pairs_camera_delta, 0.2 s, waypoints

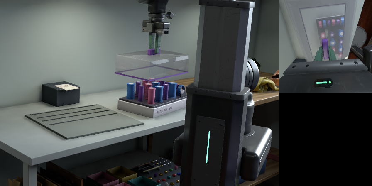R 62 -180 1942, -6 97 24, 78 20 -60, 18. Base. Camera 514, 6 -97 -23

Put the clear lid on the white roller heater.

position x=+12 y=+12 z=-34 rotation rx=-0.5 ry=-1.2 rz=-0.5 grip=-17 | base forward=+0 left=+0 turn_left=+0.0
